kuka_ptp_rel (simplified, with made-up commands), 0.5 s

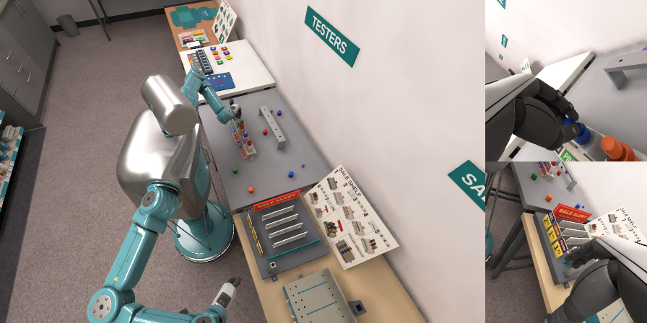R joints 123 116 -112 108 114 -81 -67, 280 -485 188, 0 0 -100, 51 86 0, 96, tips 15 -12 123, 24 105 124, 4 106 125. L joints -31 77 -1 143 9 -112 133, 271 484 115, 15 29 -95, -13 -94 -31, 4, tips 16 -40 123, 24 -59 126, 6 -61 125. Torso joints 339. Base. Camera 355 -535 1114, -4 56 -83, 100 4 -2

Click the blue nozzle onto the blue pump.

R: PTP_REL {A1 0.00, A2 0.04, A3 -0.03, A4 -0.10, A5 0.03, A6 -0.02, A7 -0.14}
L: PTP_REL {A1 0.20, A2 -0.06, A3 -0.22, A4 0.08, A5 -0.08, A6 -0.15, A7 -0.01}
L: GRIP(11.9)
L: SET_thumb({thumb_x 0.4, thumb_y 15.2, thumb_z 2.9})
L: SET_index({index_x 1.4, index_y -7.7, index_z 2.4})
L: SET_middle({middle_x 1.0, middle_y -12.1, middle_z 2.5})
